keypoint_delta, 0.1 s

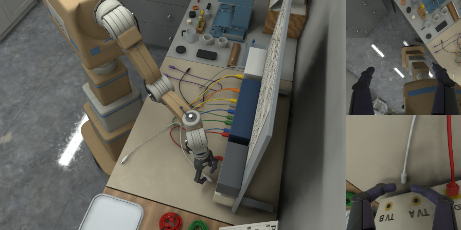R 114 1147 484, 23 95 -21, 68 0 73, 27, tips 0 -22 130, 0 22 131. L -208 620 1438, 0 100 0, 57 0 -82, 126, tips 0 75 146, 0 -74 147. Base. Camera 1177, -2 82 57, 100 3 0

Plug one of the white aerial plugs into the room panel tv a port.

R498510499495501496502501502t500500500i500500500 L500500500500500500500500500 B500500500
